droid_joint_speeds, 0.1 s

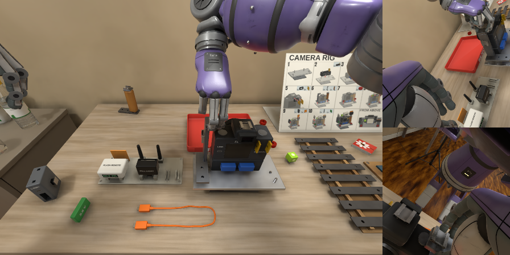R joints 139 14 -103 64 140 -113 -125, 480 -51 219, 0 2 -100, -100 2 0, 26, tips 15 26 124, 23 67 125, 6 68 125, -10 43 56. L joints 149 84 -77 120 113 -86 3, 388 276 319, 0 0 -100, -77 64 0, 14, tips 15 -32 124, 23 -61 126, 7 -62 125, -10 -40 66. Torso joints 370. Base. Head 0 40. Camera 189 0 439, 77 0 -64, 0 -100 0

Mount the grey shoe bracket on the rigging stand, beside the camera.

[-0.03, 0.01, 0.00, 0.02, -0.02, 0.03, 0.00, 0.88, 0.000, 0.000, 0.000, 0.000, 0.000, 0.000, 0.000, 0.000, 0.000, 0.000, 0.000, 0.000, 0.00, 0.00, 0.00, 0.00, 0.00, 0.00, 0.00, 0.85, 0.000, 0.000, 0.000, 0.000, 0.000, 0.000, 0.000, 0.000, 0.000, 0.000, 0.000, 0.000, 0.000, 0.000, 0.000, 0.00, 0.00, 0.00]
